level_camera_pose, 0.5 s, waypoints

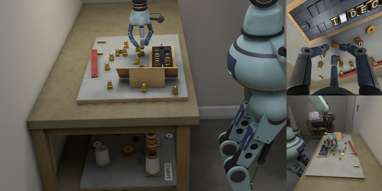R -36 650 1603, -1 100 0, -80 0 -60, 31, tips 0 -24 146, 20 12 146, -20 11 146. Base. Camera 722, -2 49 87, 100 4 0
R491662651499600500420500440031t500500500i500500500m500500500 B500500500

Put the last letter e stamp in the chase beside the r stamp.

R491664651499600500420499440032i501501500
